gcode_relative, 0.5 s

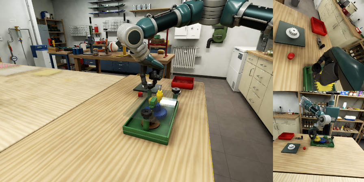R 546 -209 91, 0 0 -100, -52 -85 0, 12, tips 16 28 124, 15 68 125, 7 44 67, -9 40 60, -21 39 54. Base. Camera 383 331 290, 35 -86 -37, -93 -38 -1

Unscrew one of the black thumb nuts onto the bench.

G91 G1 X0.2 Y-0.7 Z-0.3 A0.0 B-0.3 C36.9 S0.1
M100 (middle) 0.0 0.0 -3.3
M100 (ring) -1.0 0.9 -1.4
M100 (little) -0.3 1.3 -2.4
